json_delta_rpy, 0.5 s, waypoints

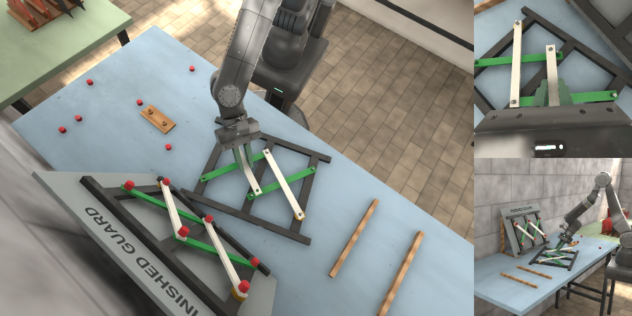R 532 118 904, 37 53 -76, 82 -57 0, 18. Camera 794 208 1564, -37 -17 -91, -52 85 5

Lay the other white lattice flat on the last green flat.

{"arm": {"position": {"x": 11.4, "y": -7.1, "z": -1.8}, "grip": 0.00}}
